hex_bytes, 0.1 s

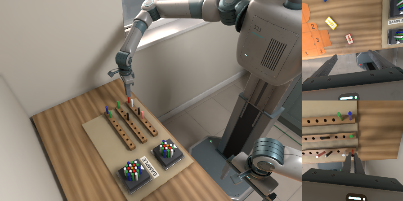R -143 935 931, 1 100 1, -40 -1 92, 11. L 303 777 290, 0 100 0, -58 0 81, 128. Base. Camera 1049, 0 73 68, 100 1 0

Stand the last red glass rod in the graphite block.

7FB7E56FA800800800FFF800800800800800800000800800800
